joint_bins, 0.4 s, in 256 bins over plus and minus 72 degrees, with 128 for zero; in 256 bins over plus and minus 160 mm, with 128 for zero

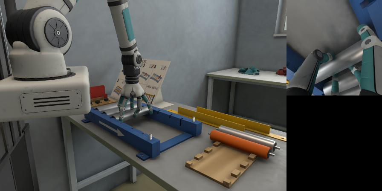R joints -46 35 124 1 21 -70, 349 305 51, 0 0 -100, -43 90 0, 51, tips 0 -12 145, 86 -28 146, 23 37 150, -23 38 150, -86 -28 146. Torso joints 732. Base. Camera 167 -577 378, 25 94 -26, 97 -26 -2

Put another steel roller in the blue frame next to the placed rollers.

128 128 128 128 128 128 112 128 110 134 128 128 128 135 144 130 121 143 130 128 128 128 128 128 128 128
